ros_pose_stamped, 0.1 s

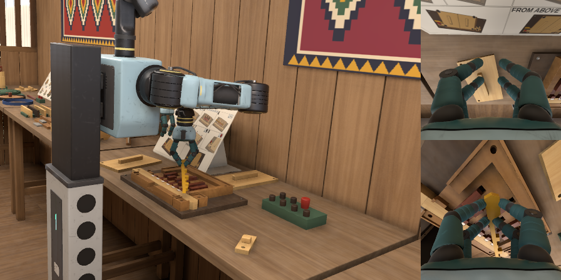R 293 5 891, -1 -3 -100, 78 -62 1, 17, tips 19 -14 129, 19 19 130, -19 10 131, -19 -9 131. L 383 300 935, 0 0 -100, -1 -100 0, 25, tips 19 21 131, 19 -21 131, -19 -20 131, -19 21 132. Base. Camera -548 -1253 1313, 59 78 -22, 80 -59 6
right_pose: {position: {x: 0.2934, y: 0.0047, z: 0.8909}, orientation: {x: 0.901, y: 0.433, z: -0.013, w: 0.013}}
right_gripper: {position: 0.0171}
right_thumb: {thumb_x: 0.0185, thumb_y: -0.0139, thumb_z: 0.1292}
right_index: {index_x: 0.0186, index_y: 0.0194, index_z: 0.1304}
right_middle: {middle_x: -0.0186, middle_y: 0.0099, middle_z: 0.1305}
right_ring: {ring_x: -0.0186, ring_y: -0.0094, ring_z: 0.1306}
left_pose: {position: {x: 0.3826, y: 0.2997, z: 0.9350}, orientation: {x: 1.000, y: -0.004, z: -0.001, w: 0.000}}
left_gripper: {position: 0.0250}
left_thumb: {thumb_x: 0.0185, thumb_y: 0.0207, thumb_z: 0.1310}
left_index: {index_x: 0.0186, index_y: -0.0205, index_z: 0.1312}
left_middle: {middle_x: -0.0186, middle_y: -0.0203, middle_z: 0.1306}
left_ring: {ring_x: -0.0186, ring_y: 0.0209, ring_z: 0.1315}
base: {forward: 0.0000, left: 0.0000, turn_left: 0.000}

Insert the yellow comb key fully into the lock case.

right_pose: {position: {x: 0.2566, y: 0.0691, z: 0.8905}, orientation: {x: 0.825, y: 0.565, z: -0.011, w: 0.015}}
right_gripper: {position: 0.0023}
right_thumb: {thumb_x: 0.0186, thumb_y: 0.0130, thumb_z: 0.1143}
right_index: {index_x: 0.0186, index_y: -0.0246, index_z: 0.1003}
right_middle: {middle_x: -0.0186, middle_y: -0.0302, middle_z: 0.0981}
right_ring: {ring_x: -0.0186, ring_y: 0.0316, ring_z: 0.0963}
left_pose: {position: {x: 0.3825, y: 0.3000, z: 0.9349}, orientation: {x: 1.000, y: -0.004, z: -0.001, w: 0.000}}
left_gripper: {position: 0.0247}
left_thumb: {thumb_x: 0.0185, thumb_y: 0.0209, thumb_z: 0.1310}
left_index: {index_x: 0.0186, index_y: -0.0204, index_z: 0.1313}
left_middle: {middle_x: -0.0186, middle_y: -0.0203, middle_z: 0.1305}
left_ring: {ring_x: -0.0186, ring_y: 0.0208, ring_z: 0.1316}
base: {forward: -0.0001, left: -0.0001, turn_left: 0.000}
